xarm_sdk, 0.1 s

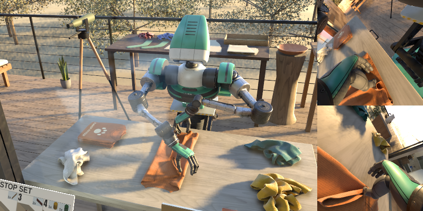R 644 105 836, 28 8 -96, -2 100 7, 44, tips 15 17 124, 21 76 126, 4 77 125, -13 77 122, -28 79 109. L 296 5 830, -1 12 -99, 0 99 12, 26, tips 15 -26 124, 21 -67 125, 4 -68 125, -13 -68 121, -28 -70 109. Base. Camera 1736 356 1733, -85 -29 -45, -31 95 -4
right.set_servo_cartesian([644.4, 105.3, 836.2, 175.6, 16.3, -179.9])
right.set_gripper_position(392)
right.move_thumb(15.3, 17.2, 124.2)
right.move_index(21.2, 76.4, 125.6)
right.move_middle(3.7, 76.6, 125.5)
right.move_ring(-12.8, 77.2, 121.5)
right.move_little(-27.5, 78.6, 109.0)
left.set_servo_cartesian([296.4, 4.8, 830.3, 173.0, -0.8, -179.9])
left.set_gripper_position(234)
left.move_thumb(15.1, -26.1, 124.3)
left.move_index(21.0, -67.2, 125.3)
left.move_middle(3.8, -67.7, 125.4)
left.move_ring(-12.6, -67.8, 121.5)
left.move_little(-27.6, -69.9, 109.0)
base.move(0.0, 0.0, 0.0)

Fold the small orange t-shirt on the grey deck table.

right.set_servo_cartesian([645.1, 116.8, 838.8, 175.5, 16.4, -180.0])
right.set_gripper_position(391)
right.move_thumb(15.1, 17.4, 124.2)
right.move_index(21.3, 76.8, 125.2)
right.move_ring(-12.9, 77.3, 121.5)
right.move_little(-27.8, 78.1, 109.6)
left.set_servo_cartesian([299.4, 14.1, 836.5, 170.7, -0.8, -179.8])
left.move_thumb(15.2, -25.4, 125.0)
left.move_index(21.0, -67.4, 125.6)
left.move_middle(4.1, -68.5, 125.4)
left.move_ring(-12.4, -68.0, 121.6)
left.move_little(-27.6, -70.1, 109.0)
base.move(-0.1, 0.0, 0.0)
